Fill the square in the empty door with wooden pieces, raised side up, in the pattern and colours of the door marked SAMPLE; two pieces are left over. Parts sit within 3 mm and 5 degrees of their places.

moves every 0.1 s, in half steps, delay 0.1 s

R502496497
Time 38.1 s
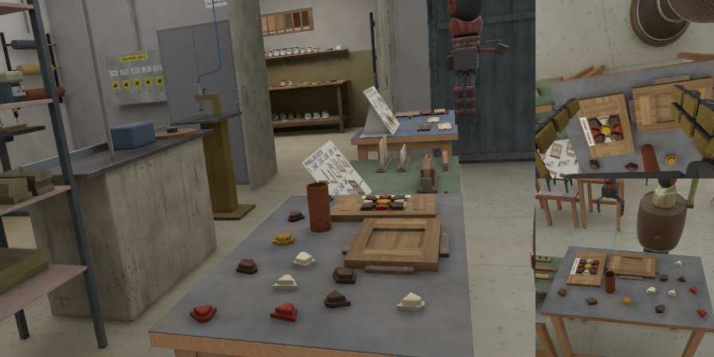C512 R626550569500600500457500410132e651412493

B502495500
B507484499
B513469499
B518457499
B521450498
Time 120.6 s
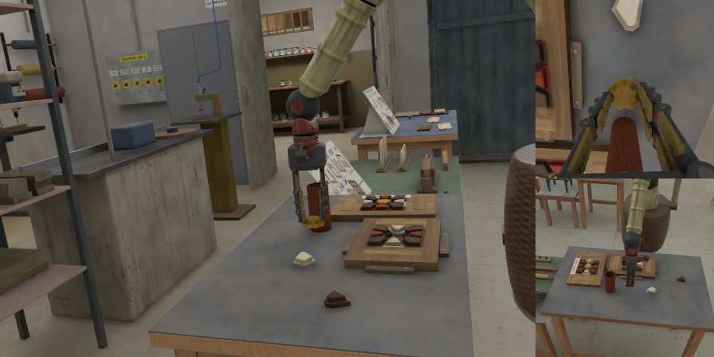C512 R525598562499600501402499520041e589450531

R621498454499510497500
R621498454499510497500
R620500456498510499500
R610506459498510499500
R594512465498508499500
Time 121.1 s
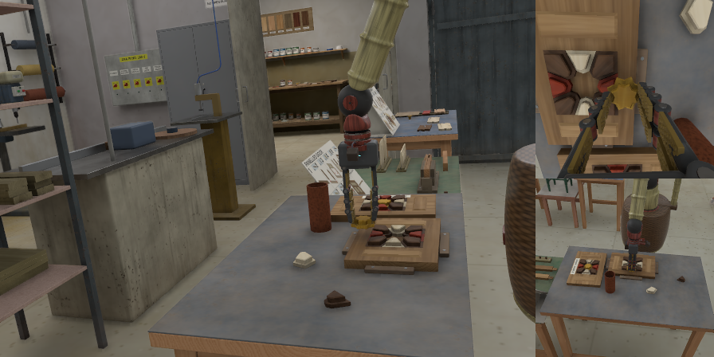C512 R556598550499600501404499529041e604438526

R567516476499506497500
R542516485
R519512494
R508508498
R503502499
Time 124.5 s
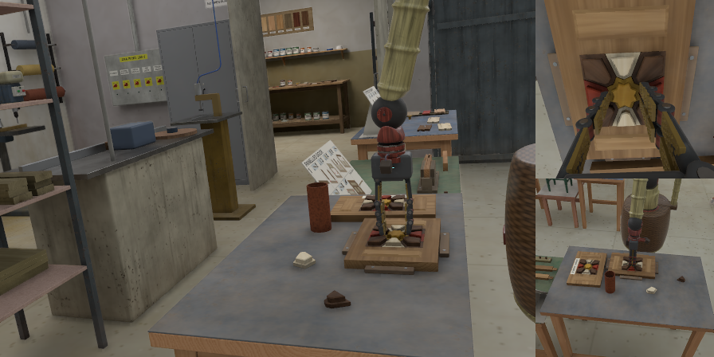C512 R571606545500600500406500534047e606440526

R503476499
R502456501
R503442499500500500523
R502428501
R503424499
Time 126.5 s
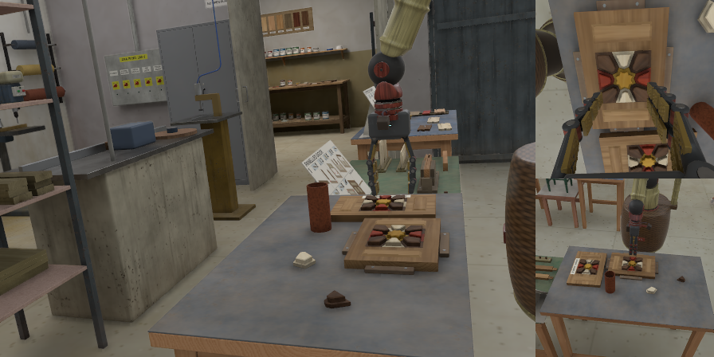C512 R571581545500600500406500534070e621424518

hold
hold
hold
hold
hold
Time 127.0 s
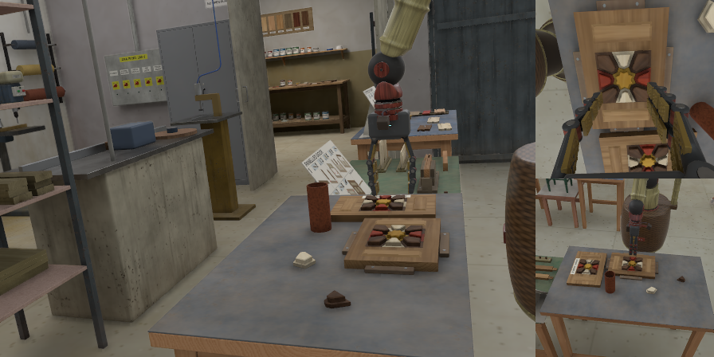C512 R571581545500600500406500534070e621424518

done
